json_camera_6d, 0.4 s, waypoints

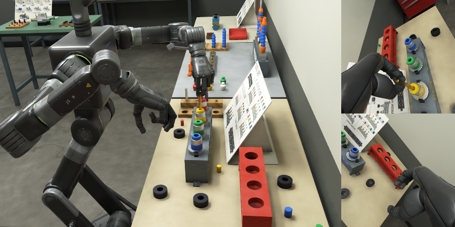R -44 38 998, 6 88 47, 98 -15 16, 48, tips 15 15 124, 24 78 125, 6 79 126, -10 41 66, -21 39 60. L 113 -82 1416, 6 89 46, -19 -44 88, 0, tips 15 -38 124, 23 -51 126, 6 -54 126, -10 -43 56, -22 -42 51. Base. Camera 832, -7 -88 -46
{"right": {"position": [-0.044, 0.038, 0.998], "rotation": [-0.208, -0.445, 0.871, 0.976, -0.150, 0.157], "gripper": 0.048, "thumb": [0.015, 0.015, 0.124], "index": [0.024, 0.078, 0.125], "middle": [0.006, 0.079, 0.126], "ring": [-0.010, 0.041, 0.066], "little": [-0.021, 0.039, 0.060]}, "left": {"position": [0.113, -0.082, 1.416], "rotation": [-0.979, 0.146, -0.143, -0.194, -0.440, 0.877], "gripper": 0.000, "thumb": [0.015, -0.038, 0.124], "index": [0.023, -0.051, 0.126], "middle": [0.006, -0.054, 0.126], "ring": [-0.010, -0.043, 0.056], "little": [-0.022, -0.042, 0.051]}, "base": [0.000, 0.000, 0.000]}

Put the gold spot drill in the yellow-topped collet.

{"right": {"position": [-0.044, 0.037, 0.998], "rotation": [-0.208, -0.444, 0.871, 0.976, -0.151, 0.156], "gripper": 0.048, "thumb": [0.015, 0.015, 0.124], "index": [0.024, 0.078, 0.125], "middle": [0.006, 0.078, 0.126], "ring": [-0.010, 0.041, 0.066], "little": [-0.021, 0.039, 0.059]}, "left": {"position": [0.113, -0.077, 1.418], "rotation": [-0.979, 0.147, -0.143, -0.194, -0.440, 0.877], "gripper": 0.000, "thumb": [0.015, -0.044, 0.122], "index": [0.022, -0.047, 0.124], "middle": [0.006, -0.051, 0.123], "ring": [-0.010, -0.043, 0.056], "little": [-0.021, -0.041, 0.052]}, "base": [0.000, 0.000, 0.000]}
